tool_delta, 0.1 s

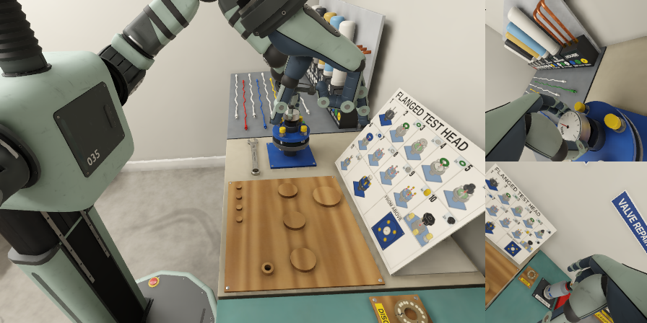R 80 146 277, -1 100 0, 99 1 -12, 61, tips 13 -11 103, 13 89 104, 5 37 62, -9 34 56. L 141 410 816, -1 100 0, -37 -1 -93, 42, tips 14 -12 105, 20 -67 105, 5 -67 105, -8 -34 50. Base. Camera 573, -4 59 81, 100 6 0

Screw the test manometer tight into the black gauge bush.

R500501500500500500499t500500500i500499501m500500500r500500500 L499500501500500552485t501476495i498511499m500512497r500500499 B500500500
